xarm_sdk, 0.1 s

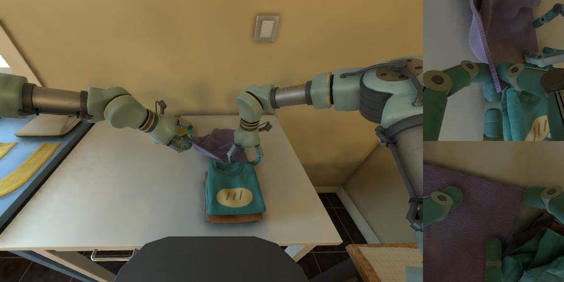R 551 -121 830, 0 -1 -100, -100 6 0, 66, tips 0 -41 147, 36 20 147, -35 21 147. L 538 77 924, 33 -58 -74, 37 -64 67, 3, tips 0 12 145, 7 -5 144, -8 -5 145. Base. Head 0 41. Camera 111 1 1304, 75 0 -66, 0 -100 0
right.set_servo_cartesian([550.8, -121.2, 829.8, 180.0, -0.4, -93.5])
right.set_gripper_position(395)
right.move_thumb(0.0, -41.2, 146.9)
right.move_index(35.6, 20.1, 147.0)
right.move_middle(-35.3, 20.7, 146.9)
left.set_servo_cartesian([538.1, 76.7, 923.9, 137.9, 0.0, 29.9])
left.set_gripper_position(20)
left.move_thumb(0.0, 11.5, 145.3)
left.move_index(7.1, -4.7, 144.3)
left.move_middle(-7.7, -4.7, 145.0)
base.move(0.0, 0.0, 0.0)
head.move(-0.1, 41.2)

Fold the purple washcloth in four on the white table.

right.set_servo_cartesian([551.0, -120.8, 819.5, 180.0, -0.3, -93.5])
right.set_gripper_position(396)
right.move_thumb(0.0, -41.3, 146.9)
right.move_index(35.2, 21.0, 147.2)
right.move_middle(-35.4, 20.8, 146.9)
left.set_servo_cartesian([538.0, 76.7, 924.0, 137.9, -0.1, 29.9])
left.set_gripper_position(0)
left.move_thumb(0.0, 6.0, 142.9)
left.move_index(0.2, -0.4, 140.2)
left.move_middle(0.3, 0.3, 140.6)
base.move(0.1, 0.0, 0.0)
head.move(-0.1, 41.3)
